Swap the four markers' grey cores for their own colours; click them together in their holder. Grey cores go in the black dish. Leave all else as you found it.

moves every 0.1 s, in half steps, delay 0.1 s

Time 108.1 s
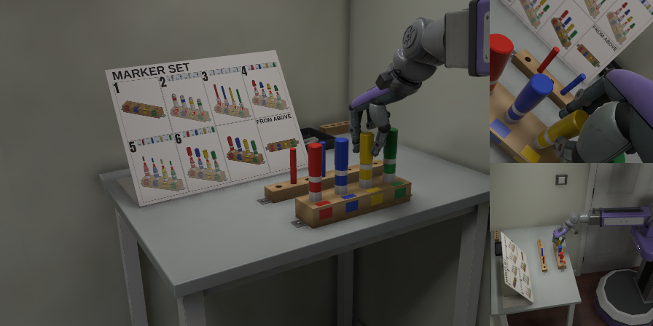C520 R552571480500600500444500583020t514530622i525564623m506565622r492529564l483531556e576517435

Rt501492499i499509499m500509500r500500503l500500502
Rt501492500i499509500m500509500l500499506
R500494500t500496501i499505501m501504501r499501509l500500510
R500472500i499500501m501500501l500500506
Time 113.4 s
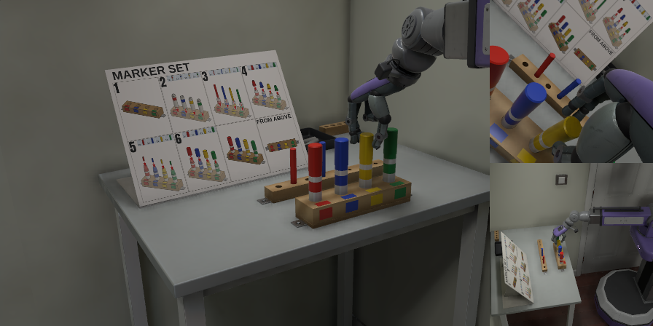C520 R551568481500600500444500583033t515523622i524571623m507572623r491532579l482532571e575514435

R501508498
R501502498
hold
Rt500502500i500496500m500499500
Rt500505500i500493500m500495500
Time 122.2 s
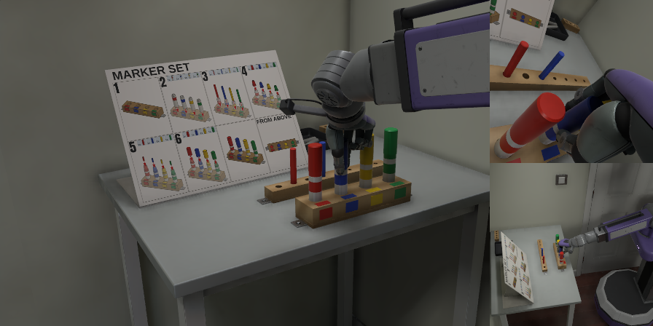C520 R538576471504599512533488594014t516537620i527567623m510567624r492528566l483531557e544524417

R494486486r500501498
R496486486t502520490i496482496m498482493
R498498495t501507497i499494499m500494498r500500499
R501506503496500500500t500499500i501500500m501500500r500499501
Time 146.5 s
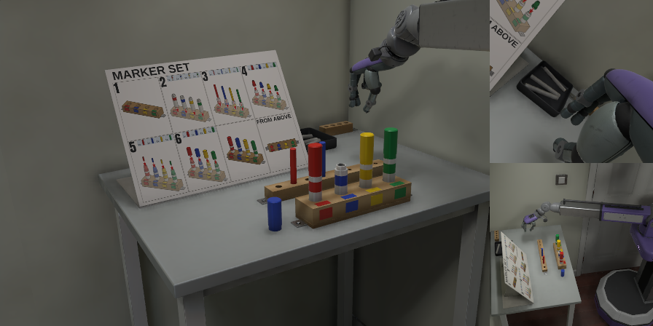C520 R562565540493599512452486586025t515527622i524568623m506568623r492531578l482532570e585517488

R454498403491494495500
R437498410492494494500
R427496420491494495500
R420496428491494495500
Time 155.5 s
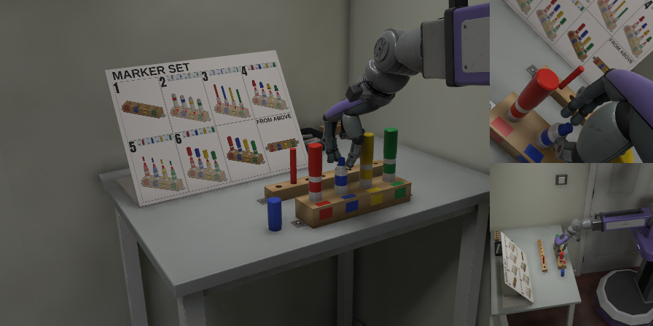C520 R539573474500600501444500583024t515528622i524567623m507567623r491531578l482532570e565519429

hold
R500472500t500497500i500503500m500503500
R500442500t500493500i500507500m500507500
R495414497
R482406491
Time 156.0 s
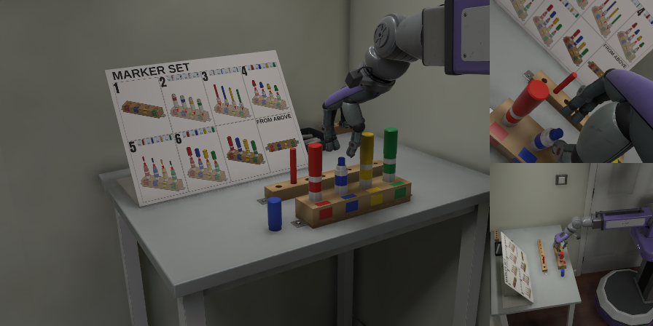C520 R539566474500600501444500583033t515524622i524572623m507572623r491531578l482532570e565515429

R451434476
R419470464
R399496456
R397506455
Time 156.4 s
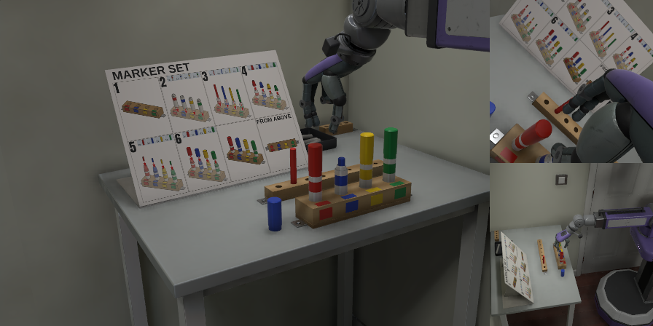C520 R526555469501600501444500583037t515521622i524574623m507574623r491531578l482532570e558504425

R406522459
R417542465
R447570476
R477590488499498502500
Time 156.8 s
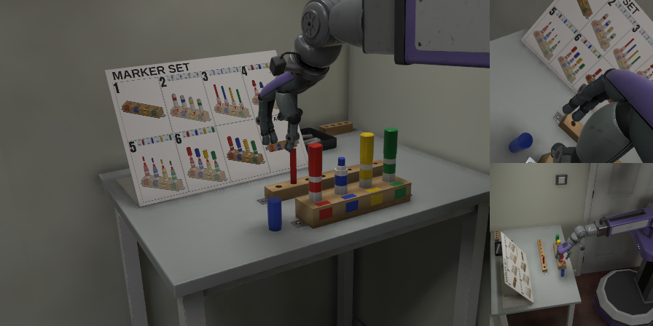C520 R508561461501600501444500583037t515521622i524574623m507574623r491531578l482532570e541508419

R497584496
R501562498
R503532499
hold
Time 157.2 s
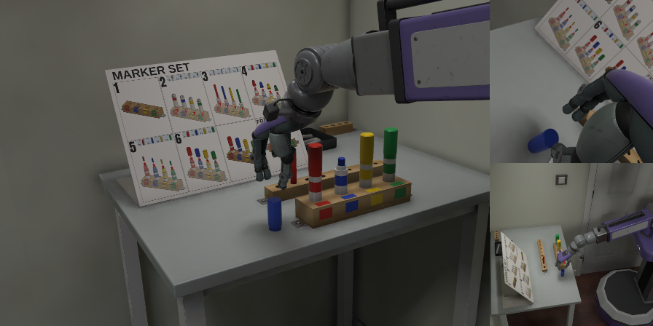C520 R506577460500600500444500583037t515521622i524574623m507574623r491531578l482532570e539521418

R503500499
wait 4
R504498502
hold
hold
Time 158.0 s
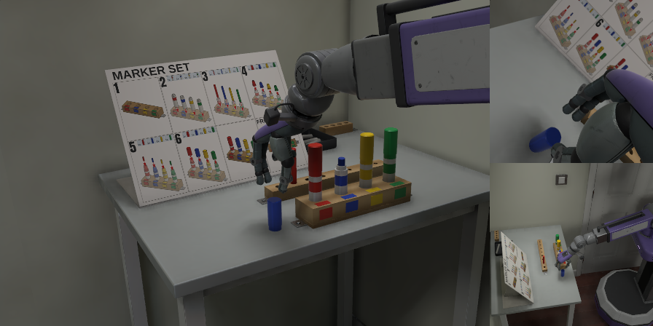C520 R506578460500600500444500583037t515521622i524574623m507574623r491531578l482532570e539523418

hold
R503522499t500503500i500498500m500497500
R504546497t501506499i500499500m500497499
R501558498t501514497i499495500m499493498r500499497l501500498
R501556498t500500501i500498500m500499500r500501500l500500501
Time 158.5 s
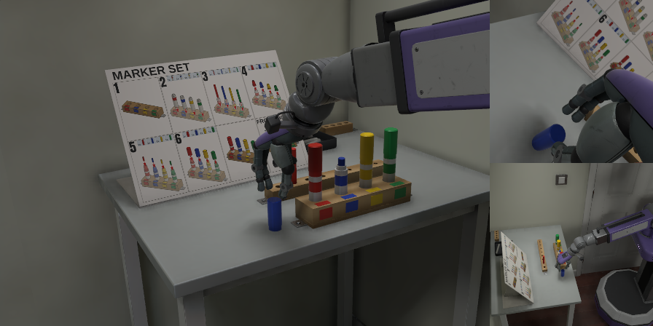C520 R506582460500600500444500583033t515524622i524573623m507572623r491531578l482532570e539527419

R503540499t500496501r500501500
R503522499r500500501
R502508501
Rt500499500
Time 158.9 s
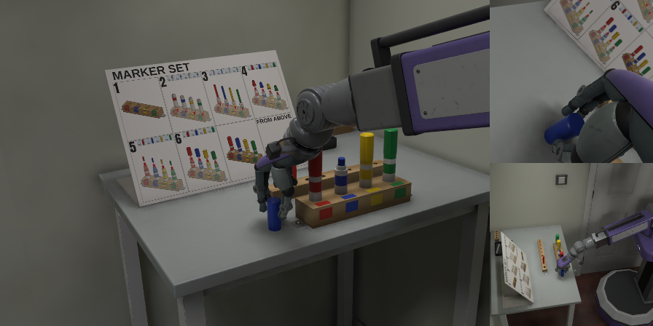C520 R506591460500600500444500583030t515525622i524571623m507570623r491532578l481532570e539534419

hold
Rt500502500i500499500m500498500
Rt500506500i500496500m500495500
Rt500509500i500492500m500492500
Ri500490499m500495500
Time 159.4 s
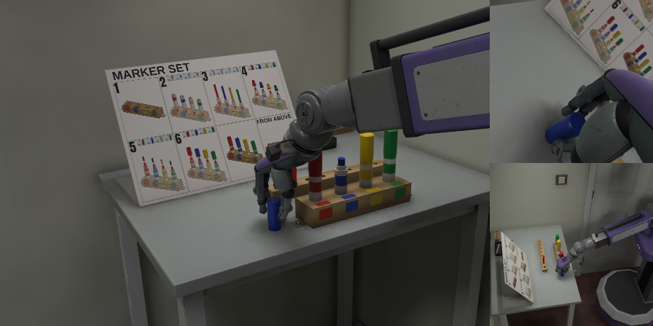C520 R506592460500600500444500583027t515526622i524569623m507568623r491531578l481532571e539534419

Rt500501500i500495500m500495500
Rt500506498i499498500m499497499r500500499l501501500
Rt502517494i498494499m499493497r500499496l501500497
Rt503527489i498489497m499489495l502499496
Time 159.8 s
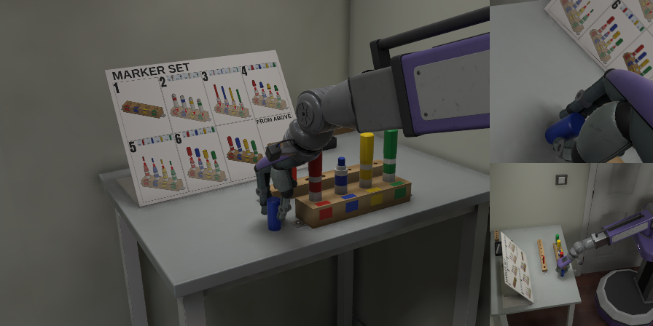C520 R506591460500600500444500583020t515529623i524564623m506564623r491531578l481532571e539534419

Rt503527488i498487496m500488494r500499496l502499496
Rt503527488i498485496m500486494r500499496l502500496
Rr500499496l502500496
Rt502526489r500499496l501499496
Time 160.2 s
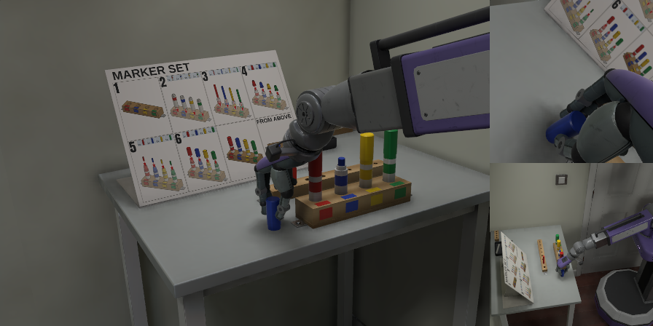C520 R506592460500600500444500583017t516532622i524564623m506563623r491530574l483531565e539534419

Rr500499496l501499496
hold
R501488498r500499496l500500497
R501472498
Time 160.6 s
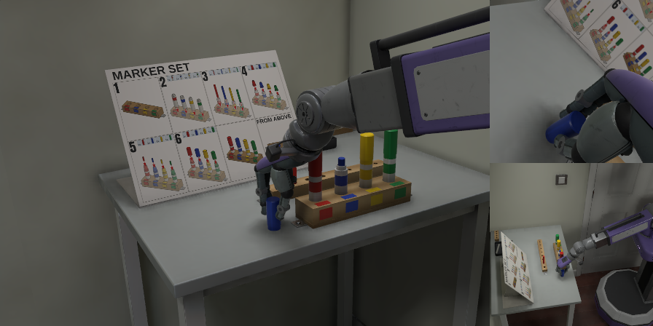C520 R506592460500600500444500583017t516532622i524564623m507563623r492529570l484530560e539534419

R503448499r500500496
R503424499r500500496l500501499
R503406499
R502394501
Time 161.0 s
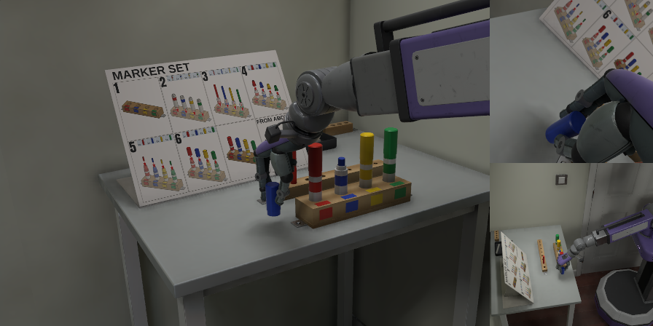C520 R506582460500600500444500583017t516532622i524564623m507563623r492528566l483531557e539527418

R502390501
R504388500r500501497
R523402508
R553430524
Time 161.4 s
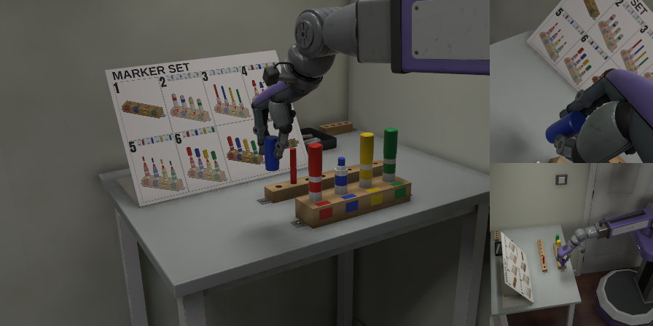C520 R506560460500600500444500583017t516532622i524564623m507563623r492528565l483531557e539508418

R582460537
R596486542
R597500543
R594506541
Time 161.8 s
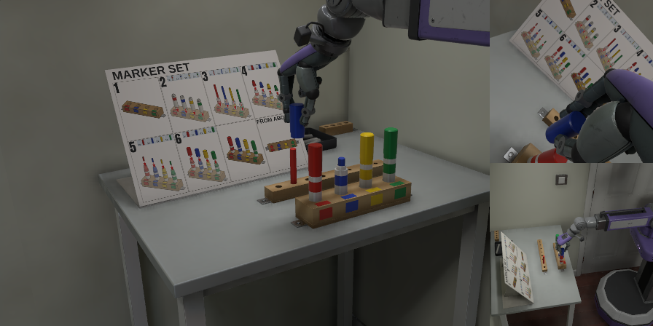C520 R521550466500600500444500583017t516532622i524564623m507563623r492529564l483531556e551501423

R581504536
R561502526
R537500515
R517500507
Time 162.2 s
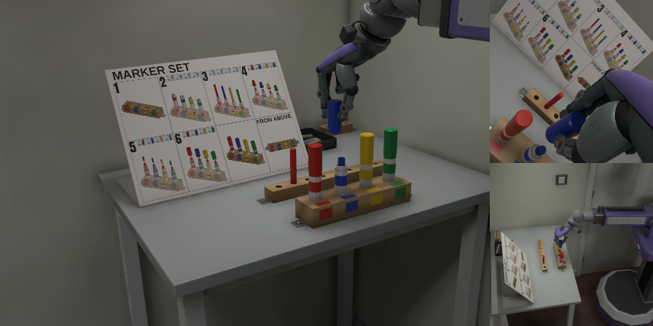C520 R537551474500600500444500583017t516532622i524564623m507563623r492529564l483531556e564502429

hold
hold
hold
R503498499
R503502499
